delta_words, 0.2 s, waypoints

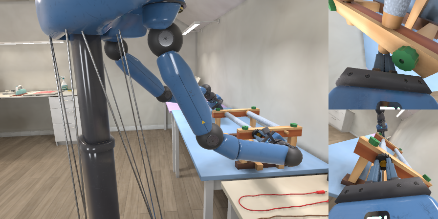R 442 363 942, -8 0 100, 71 -71 6, 20. L 396 360 1444, 59 73 34, -76 64 -6, 6. Base. Camera 1371, -1 23 97, 100 3 0

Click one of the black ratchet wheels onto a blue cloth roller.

R near 1 tipaway 0 close 20 L down 1 away 2 tipnear 1 cw 1 open 2 B500500500
